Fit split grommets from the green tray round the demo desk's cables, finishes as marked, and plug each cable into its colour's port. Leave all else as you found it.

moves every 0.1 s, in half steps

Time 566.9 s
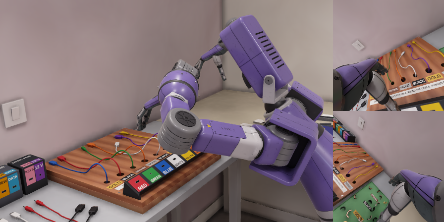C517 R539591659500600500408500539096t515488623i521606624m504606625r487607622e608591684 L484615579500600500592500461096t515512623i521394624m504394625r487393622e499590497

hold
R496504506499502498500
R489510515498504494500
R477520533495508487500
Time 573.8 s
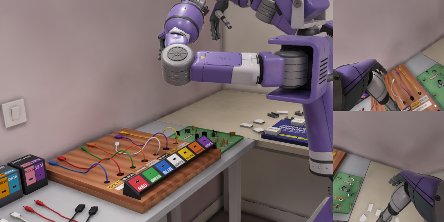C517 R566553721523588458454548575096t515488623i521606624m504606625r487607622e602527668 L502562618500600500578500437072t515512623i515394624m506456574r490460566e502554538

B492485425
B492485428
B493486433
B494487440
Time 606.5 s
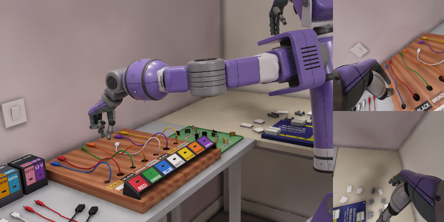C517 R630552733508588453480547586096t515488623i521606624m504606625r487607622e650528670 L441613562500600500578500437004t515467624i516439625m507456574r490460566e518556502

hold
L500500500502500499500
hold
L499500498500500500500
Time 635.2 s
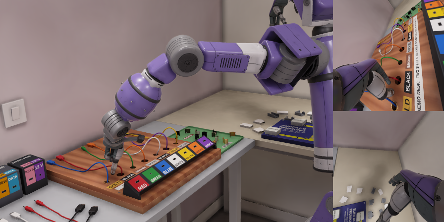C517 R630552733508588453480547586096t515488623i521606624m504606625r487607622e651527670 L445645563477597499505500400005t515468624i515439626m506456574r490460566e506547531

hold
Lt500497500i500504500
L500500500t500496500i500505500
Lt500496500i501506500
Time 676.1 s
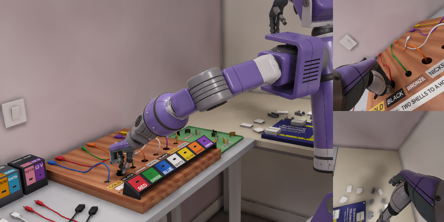C517 R630553733508588453480547586096t515488623i521606624m504606625r487607622e651528670 L452647565488599504579512440000t514461625i517449625m507456567r490458559e519564500

L493506499496498480500
L494506500488498477500
L496504502484500476500
L497504503479500476500
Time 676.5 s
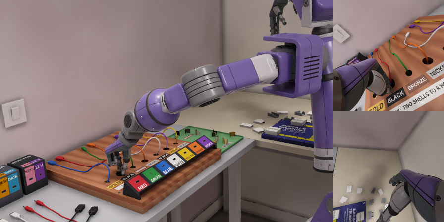C517 R630553733508588453480547586096t515488623i521606624m504606625r487607622e651528670 L451648565504600497580495441000t514461625i517449626m507456567r490458559e515563506

L497506503475500476500
L497508503475500476500
L498506501484500483500
L500504500
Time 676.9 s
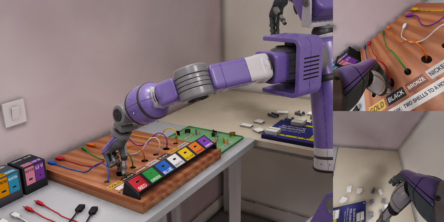C517 R630553733508588453480547586096t515488623i521606624m504606625r487607622e651528670 L451648565520596482578474443000t513462625i517449626m507456567r490458559e510563515

hold
hold
L500500500500500500500
hold
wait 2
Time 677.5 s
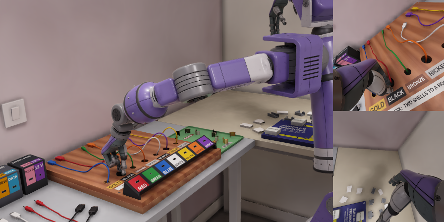C517 R630553733508588453480547586096t515488623i521606624m504606625r487607622e651528670 L451648565520596482578473443000t513462625i517449626m507456567r490458559e510563515

Li501507498
Lt502496498i500502499m500500502r500501502
Lt502502499i499492501m500500506r500501505
Lt501505499i498489501m500500507r500501506
Lt501504499i498487500r500501505
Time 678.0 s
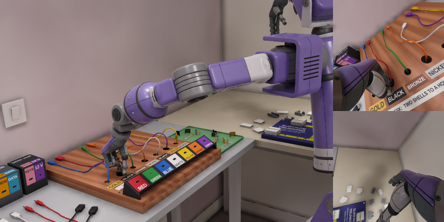C517 R630553733508588453480547586096t515488623i521606624m504606625r487607622e651528670 L451648565520596482578473443000t514466624i516445627m507456573r490459564e510563515

Lt501503500i498486500
Li499491496
Li499493497
Lt500499500i499494499
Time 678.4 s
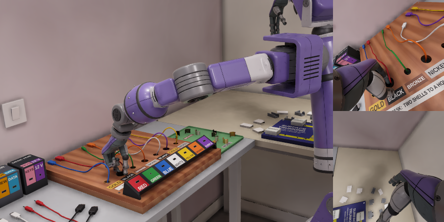C517 R630553733508588453480547586096t515488623i521606624m504606625r487607622e651528670 L451648565520596481578473443006t515468624i516438622m507456574r490460566e510563515

L500502500t500499500i499495501
L502502499498500501500i499495502
L504500498i499496503
L502498499i499497503
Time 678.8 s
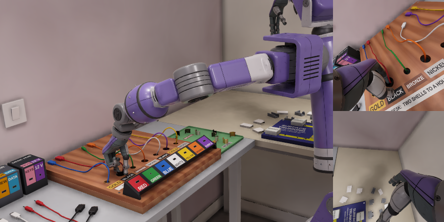C517 R630553733508588453480547586096t515488623i521606624m504606625r487607622e651528670 L452648565520596481578473443007t515467624i515435624m507456574r490460566e510563515

L500496500i500499502
L500490500
L500480500i500501501
L503476497i500503500
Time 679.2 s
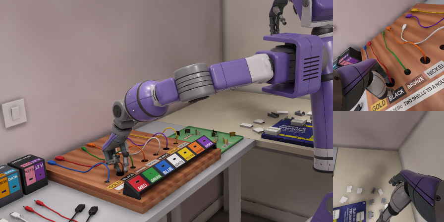C517 R630553733508588453480547586096t515488623i521606624m504606625r487607622e651528670 L452645565520596481578473443007t515467624i515435626m507456574r490460566e511563514

L506480493i500504499
L509484490i500503499
L509490490
L507496491i500501500
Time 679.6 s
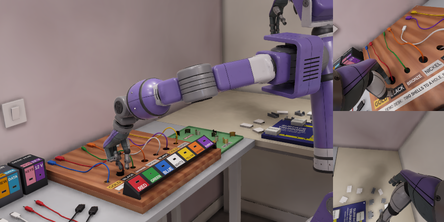C517 R630553733508588453480547586096t515488623i521606624m504606625r487607622e651528670 L454642563520596481578473443005t515467624i515439625m507456574r490460566e513562510

hold
hold
hold
L498502501503504501500t500495500i501504500
L499502503503508503500i501505500
